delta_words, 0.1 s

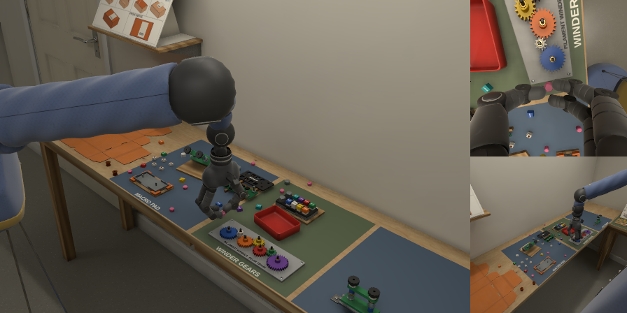R -31 849 1183, 1 100 1, -87 1 -49, 6, tips 0 -16 158, 15 14 160, -15 10 159. Base. Camera 1699, 1 49 87, 100 -1 0

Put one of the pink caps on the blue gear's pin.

R right 14 up 6 near 33 tipaway 0 close 2t500501499i500498499m500500500 B500500500
